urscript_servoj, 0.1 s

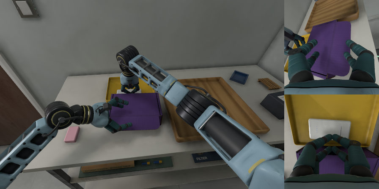R joints 70 7 -50 52 -139 93 -49, 656 -110 69, 26 -4 -97, -15 -99 0, 0, tips 19 -5 130, 19 8 130, -19 7 130, -19 -6 130. L joints 42 32 -49 110 -104 55 -144, 470 -49 106, 19 -83 -52, -90 6 -42, 69, tips 19 42 131, 19 -43 131, -19 -43 131, -19 42 131. Torso joints 613. Base. Head -16 42. Camera 134 -23 519, 71 -20 -68, -28 -96 0
servoj([1.2281, 0.1212, -0.8814, 0.9132, -2.4274, 1.6170, -0.8633]) # right
rq_move(255) # right
set_thumb([0.019, -0.005, 0.130]) # right
set_index([0.019, 0.008, 0.130]) # right
set_middle([-0.019, 0.007, 0.130]) # right
set_ring([-0.019, -0.006, 0.130]) # right
servoj([0.7259, 0.5621, -0.8491, 1.9201, -1.8091, 0.9673, -2.5139]) # left
rq_move(98) # left
set_thumb([0.019, 0.042, 0.131]) # left
set_index([0.019, -0.043, 0.131]) # left
set_middle([-0.019, -0.043, 0.131]) # left
set_ring([-0.019, 0.042, 0.131]) # left
set_torso([0.613])
set_base([0.000, 0.000, 0.0000])
set_head([-0.2809, 0.7408])

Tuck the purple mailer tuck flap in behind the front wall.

servoj([1.2320, 0.1089, -0.8838, 0.8986, -2.4346, 1.6179, -0.8361]) # right
rq_move(254) # right
set_thumb([0.019, -0.003, 0.129]) # right
set_index([0.019, 0.004, 0.129]) # right
set_middle([-0.019, 0.003, 0.129]) # right
set_ring([-0.019, -0.004, 0.129]) # right
servoj([0.7217, 0.5636, -0.8498, 1.9184, -1.8086, 0.9634, -2.5200]) # left
set_middle([-0.019, -0.042, 0.131]) # left
set_ring([-0.019, 0.043, 0.131]) # left
set_base([0.000, 0.000, 0.0004])
set_head([-0.2798, 0.7407])
